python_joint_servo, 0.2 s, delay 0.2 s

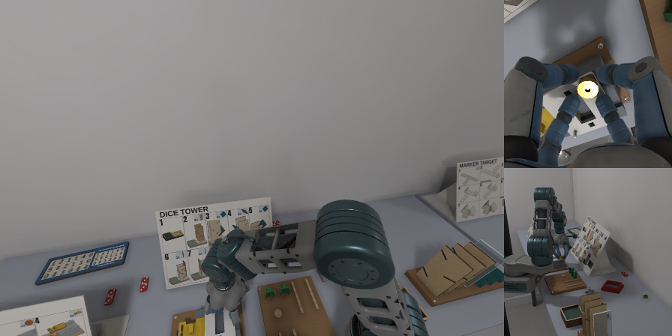R joints 15 -104 24 111 0 45 -136, 228 325 87, 0 0 -100, -71 -70 0, 36, tips 0 -27 158, 28 0 157, 0 27 158, -28 0 158. Torso joints 591. Base. Camera 24 187 778, 78 23 -58, 29 -96 0
arm.servo_j([0.269, -1.819, 0.426, 1.929, -0.001, 0.784, -2.366])
arm.gripper.move(0.036)
arm.move_thumb(0.000, -0.027, 0.158)
arm.move_index(0.028, 0.000, 0.157)
arm.move_middle(0.000, 0.027, 0.158)
arm.move_ring(-0.028, 0.000, 0.158)
torso.move(0.591)
base.move(0.000, 0.000, 0.000)

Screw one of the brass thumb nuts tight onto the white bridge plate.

arm.servo_j([0.252, -1.802, 0.419, 1.943, -0.002, 0.778, -2.607])
arm.gripper.move(0.035)
arm.move_index(0.027, 0.000, 0.158)
arm.move_ring(-0.027, 0.000, 0.158)
